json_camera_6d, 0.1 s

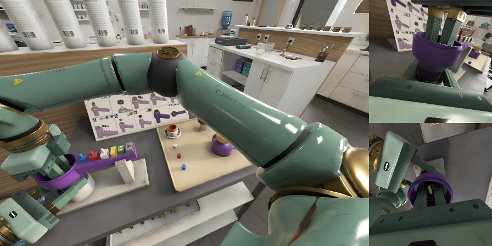R -305 131 338, 1 79 62, -35 -58 74, 18. L -302 151 361, 41 -50 76, 91 26 -32, 53. Base. Head -42 39. Camera 409, 0 -78 -62
{"right": {"position": [-0.305, 0.131, 0.338], "rotation": [-0.936, 0.222, -0.272, -0.351, -0.576, 0.738], "gripper": 0.018}, "left": {"position": [-0.302, 0.151, 0.361], "rotation": [0.036, -0.825, -0.564, 0.909, 0.261, -0.324], "gripper": 0.053}, "base": [0.000, 0.000, 0.000], "head": [-0.730, 0.675]}

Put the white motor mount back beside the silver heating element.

{"right": {"position": [-0.305, 0.111, 0.322], "rotation": [-0.936, 0.222, -0.272, -0.351, -0.576, 0.738], "gripper": 0.018}, "left": {"position": [-0.302, 0.153, 0.362], "rotation": [0.043, -0.829, -0.558, 0.909, 0.264, -0.323], "gripper": 0.044}, "base": [0.000, 0.000, 0.000], "head": [-0.727, 0.675]}
